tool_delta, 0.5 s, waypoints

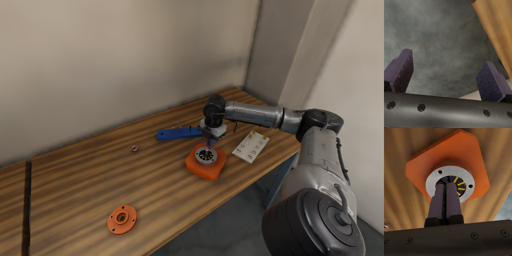R 82 539 548, 0 100 0, 70 0 -71, 3. L -366 359 -72, 0 100 0, 26 0 97, 94. Base. Head -75 40. Camera 1517, 0 65 76, 100 0 0

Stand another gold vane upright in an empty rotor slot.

R501501524500500499497 L500500500
